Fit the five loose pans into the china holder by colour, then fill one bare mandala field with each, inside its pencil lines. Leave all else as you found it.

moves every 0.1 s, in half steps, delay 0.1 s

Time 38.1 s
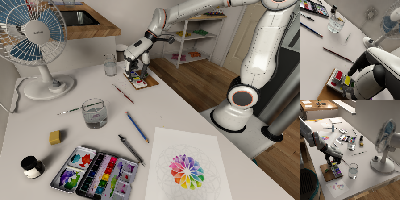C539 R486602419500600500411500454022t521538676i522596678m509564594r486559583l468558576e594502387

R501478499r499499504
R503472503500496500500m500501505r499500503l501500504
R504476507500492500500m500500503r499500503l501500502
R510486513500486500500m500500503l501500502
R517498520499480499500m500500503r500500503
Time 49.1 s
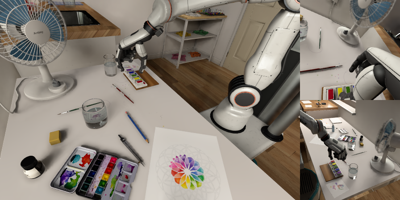C539 R480590416500600500401500515042t522522673i522608672m509562605r486557594l470555585e606502380

R497498483500538500500t501507485i502490485
R496502484501538499500t500503492i502490493
R496502484501536499500t501506493i501490499
R497500486500536500500t502511495i501494500
R497500486500538500500t502511495i501494499
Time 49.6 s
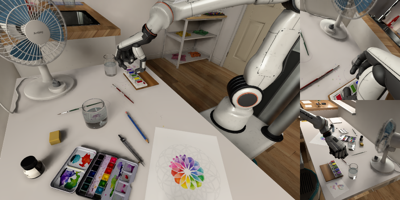C539 R479590412500600499413500548022t523534656i524592657m509562605r486557594l470555585e608502380

R497500486501538499500t502508498i501496499
R497502486501538499500t500503500i500496500
R497504486501538499500t500501500i500498500
R497504486501538499500t500502500
R496502484501538499500t500503500
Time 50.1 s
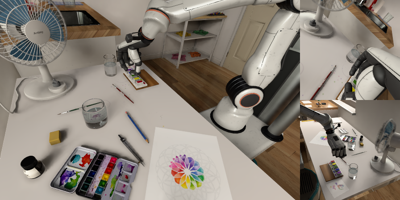C539 R478591409499600500436500577012t524542655i525588657m509562605r486557594l470555585e603502381

R497504486500538500500t500500499i500499500
R497504486499538499500t500502499i500496499m500500498r500500498l500501498
R497506486500536497500t500500499i500499500m500499500r499500500l501500500
R497506486500538497500t500503500i500498499m500500499r500500499l500500499
R497506486499538499500t500502501i500502500m500500502r500500501l500500501
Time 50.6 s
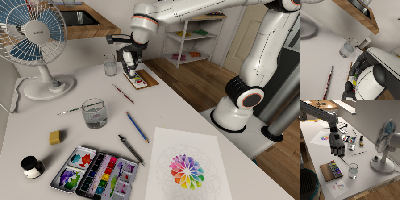C539 R477592405499600500467499594009t524544654i525586656m509562604r486557593l470555584e593502380

R497506486499536499500
R499506487500536497500
R499506487500538497500
R499506484499538499500
R499506484499538499500
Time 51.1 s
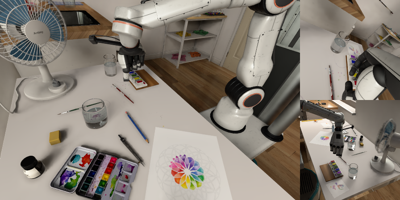C539 R476593401499600500503500600008t524546655i525588656m509562606r486557594l469556584e580505378

R497506486499538499500
R497508486499536499500
R497508486499536499500
R497508486499536499500
R497510486499538499500
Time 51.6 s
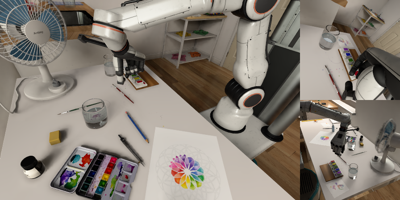C539 R475595397499600500538500593008t524546655i525588656m509562606r486557594l469556584e567510376

R497512486499538499500
R497512486499538499500
R497514486499536499500
R499516487500532500500
R500516489500528500500
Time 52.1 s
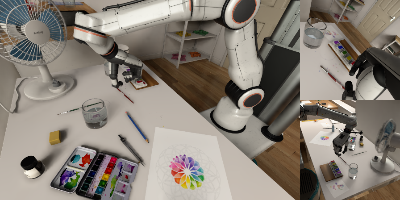C539 R474599393500600500568500574008t524546655i525588656m509562606r486557594l469556584e556516375

R500512494499520499500
R501508499499514499500
R503504500
hold
hold
hold
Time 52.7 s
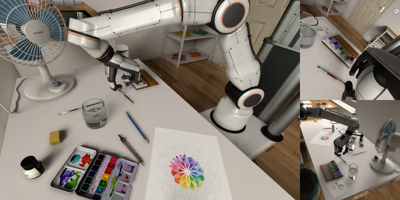C539 R474601392501600500575500566008t524546655i525588656m509562606r486557594l469556584e553518375

hold
R501498501
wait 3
R501506501
R503516500499502501500
R503530500
R503540500501502501500
R503540500501502501500
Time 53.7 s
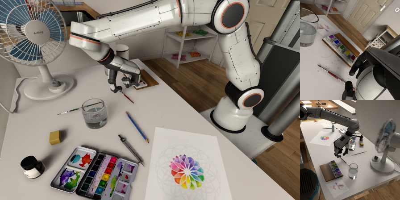C539 R474606392500600500576500565008t524546655i525588656m509562606r486557594l469556584e551519376

R501532499
R503520500
R501512501
hold
hold
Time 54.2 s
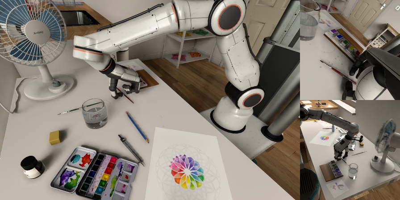C539 R474613392499600500577500564008t524546655i525587655m509562606r486557594l469556584e550520375

Rt500502500i500499501
Rt500505500i500497501
hold
Ri500497501
Rt500503500i500497501
R501504499i500497501
